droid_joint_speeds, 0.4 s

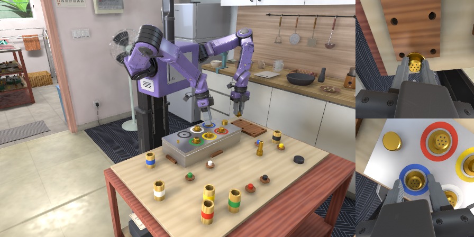R joints 129 26 47 133 -80 -52 83, 374 -58 117, 22 14 -97, 53 -85 0, 47. L joints 122 48 43 125 -65 -71 59, 401 192 89, 0 0 -100, -46 -89 0, 23. Torso joints 732. Base. Camera 1010 -970 634, -62 67 -42, 74 68 -1

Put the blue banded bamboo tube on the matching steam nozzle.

[0.25, 0.66, -0.25, 0.10, 0.36, -0.24, -0.71, 0.43, -0.07, -0.67, 0.45, -0.18, 0.33, -0.06, 0.00, 0.85, -0.001, 0.000, 0.000, 0.000]
